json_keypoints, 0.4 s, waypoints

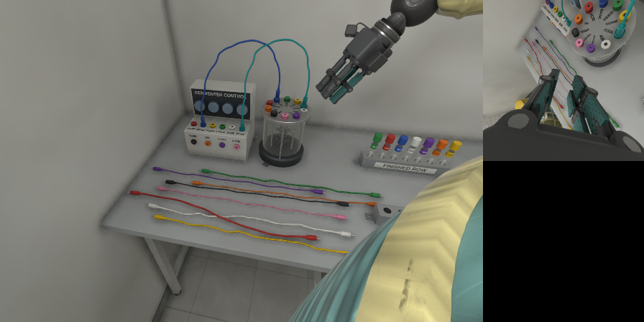R 634 -247 334, 17 53 -83, 8 -85 -52, 26. Base. Camera 134 133 602, 73 -20 -66, -27 -96 -1
{"arm": {"points": [613.7, -310.3, 434.1, 632.5, -227.0, 346.6, 636.4, -266.4, 322.3]}, "base": [0.0, 0.0, 0.000]}

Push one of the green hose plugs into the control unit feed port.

{"arm": {"points": [540.6, -253.7, 433.7, 577.7, -164.7, 358.6, 563.3, -196.6, 328.0]}}
